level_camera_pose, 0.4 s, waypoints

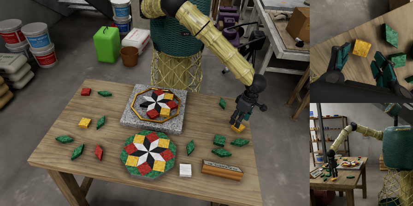R 427 787 706, -1 100 1, -77 0 -64, 68. Base. Camera 852, 0 69 72, 100 -1 0
R607697427499600501423500436068 B500500500

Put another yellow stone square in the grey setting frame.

R608697426499600500424499436068
